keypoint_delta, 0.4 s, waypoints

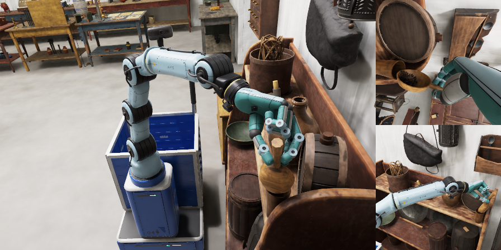R 155 379 435, -5 53 -85, 99 -11 -13, 11, tips 17 41 148, 27 70 149, 7 70 149, -12 51 67, -26 50 60. Camera 604, -5 54 84, 100 9 0

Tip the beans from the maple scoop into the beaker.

R509521530523455475502461482t502523492i498488495m499488495r500500500l501499501
